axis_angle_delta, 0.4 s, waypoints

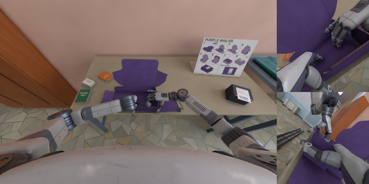R 471 -105 779, 11 48 -87, 8 87 49, 23, tips 107 44 74, 21 82 125, 4 82 126, -13 77 122, -42 122 86. L 422 32 803, -10 1 -100, -99 6 10, 96, tips 15 13 123, 21 -104 125, 4 -107 125, -12 -106 121, -28 -103 103. Base. Head 0 54. Camera 119 0 1402, 59 0 -81, 0 -100 0

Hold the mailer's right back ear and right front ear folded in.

right position: 0.1 0.0 -1.1; rotation: -0.73 0.68 -0.06 1.7; gripper: 0.5; thumb: -0.3 0.6 0.0; index: 0.0 0.1 0.0; middle: 0.2 -0.7 -0.3; ring: 0.0 0.1 0.0; little: 0.6 0.2 -0.3
left position: -0.2 0.0 -0.9; rotation: 0.05 1.00 -0.08 2.6; gripper: 8.9; thumb: 0.0 -0.1 0.0; index: 0.0 -0.2 0.0; middle: 0.1 0.9 0.2; ring: 0.0 0.0 0.0; little: 0.0 -0.1 -0.1
head: -0.1 -0.1
